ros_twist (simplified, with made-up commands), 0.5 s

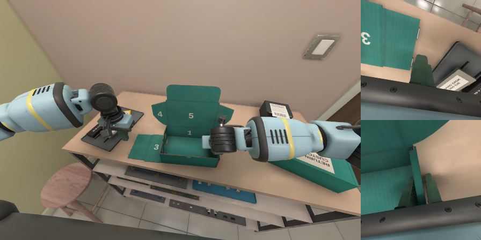R 516 -113 22, 53 -10 -84, 2 -99 12, 19. L 481 276 63, 2 0 -100, -1 100 0, 0. Base. Head 6 44. Camera 186 7 482, 71 7 -70, 10 -99 0

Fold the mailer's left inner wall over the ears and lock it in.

right_twist: {linear: {x: 0.000, y: 0.000, z: 0.000}, angular: {x: 0.00, y: 0.00, z: 0.00}}
right_gripper: {position: 0.019}
left_twist: {linear: {x: 0.004, y: 0.004, z: -0.041}, angular: {x: 0.00, y: 0.00, z: 0.00}}
left_gripper: {position: 0.000}
cmd_vel: {linear: {x: 0.000, y: 0.000}, angular: {z: 0.000}}
head: {pan: 0.00, tilt: 0.00}
